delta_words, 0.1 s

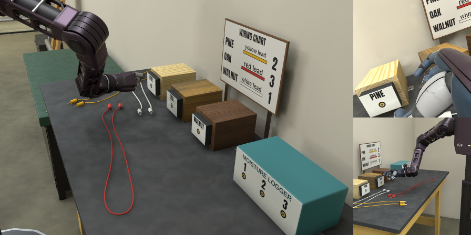R -148 461 1170, 18 40 90, 97 -22 -10, 35, tips 13 5 97, 13 70 94, 5 37 63, -8 33 56, -18 33 50. Base. Camera 586, 1 46 89, 100 -2 0

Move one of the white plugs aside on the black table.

R right 5 down 1 away 4 tipnear 3 ccw 13 tipright 5 close 13t501511494i501490497m500499501r500500500l500500500
